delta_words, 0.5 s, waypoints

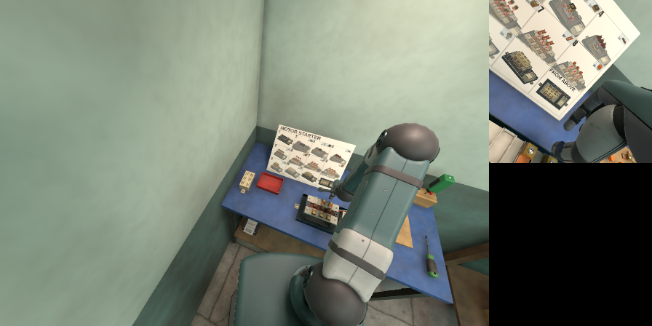R 446 827 458, 3 100 0, 51 -1 86, 10, tips 16 29 124, 15 64 125, 6 43 74. Base. Camera 956, 0 78 63, 100 0 0

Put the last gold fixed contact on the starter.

R right 132 away 24 tipaway 13 cw 28 tipleft 8 close 1t500500500i500501500m500500500 B500500500
